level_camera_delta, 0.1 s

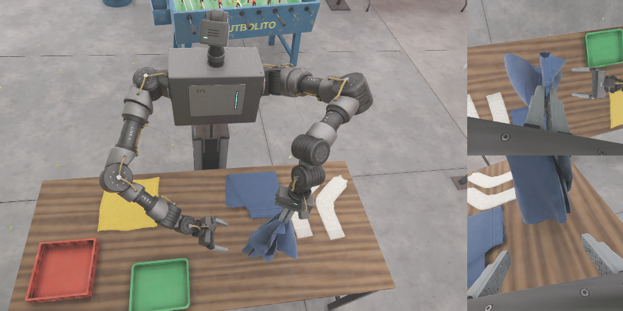R 55 1244 441, 79 62 0, 1 0 -100, 101. L 238 919 394, -15 96 -23, -96 -9 26, 5. Base. Camera 2239, 6 82 57, 100 -8 0

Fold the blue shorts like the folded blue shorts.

R500500500 L500499500500500500497 B500500500
